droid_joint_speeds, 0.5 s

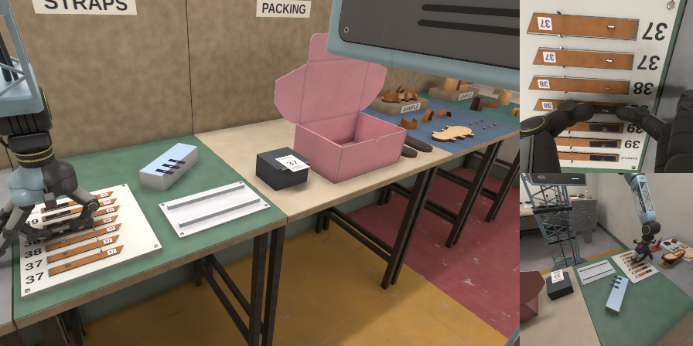R joints -56 90 -42 73 -109 -45 89, 697 387 17, -1 -1 -100, 13 99 -1, 31, tips 0 -31 157, 30 120 161, 0 24 159, -30 123 159. Torso joints 783. Base. Camera 12 442 496, 64 -60 -49, -66 -75 5

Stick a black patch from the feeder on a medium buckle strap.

[0.01, 0.02, 0.00, -0.03, 0.00, 0.00, 0.01, 0.82, 0.000, 0.004, -0.001, 0.000, -0.016, 0.014, 0.000, -0.001, -0.002, 0.000, -0.016, 0.012, -0.001, 0.000, 0.000, 0.000]
